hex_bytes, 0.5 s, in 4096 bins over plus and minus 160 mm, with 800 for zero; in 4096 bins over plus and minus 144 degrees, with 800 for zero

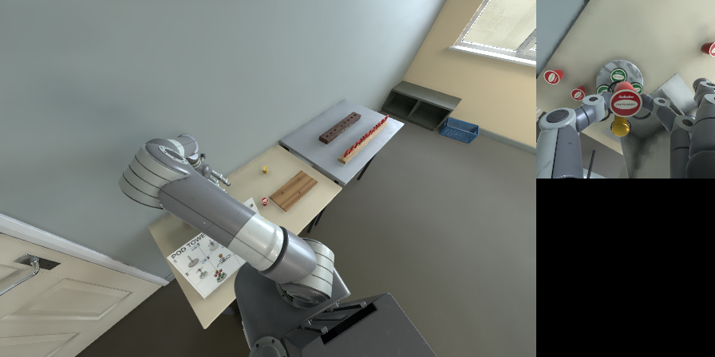R -314 752 538, 6 100 0, 99 -6 -9, 35, tips 0 -30 175, 30 102 173, 0 28 177, -30 104 172. Base. Camera 1819, 0 78 62, 100 0 0

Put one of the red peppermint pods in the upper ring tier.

75D7B2877800800800DDF8008008008007B38218008008008007A4821800800800
